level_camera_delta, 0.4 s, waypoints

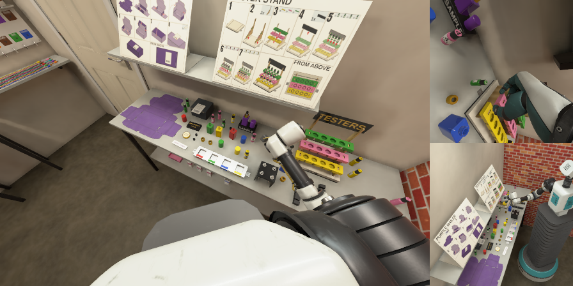R 368 574 406, 48 87 -9, 19 0 98, 17, tips 15 24 125, 15 70 125, 7 43 74, -10 40 66, -22 39 60. Base. Head -14 55. Camera 712, -1 82 58, 100 1 0

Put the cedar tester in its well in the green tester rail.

R488499509499500499501t500500500i500500500m500500500r500500500l500500500 B554558606
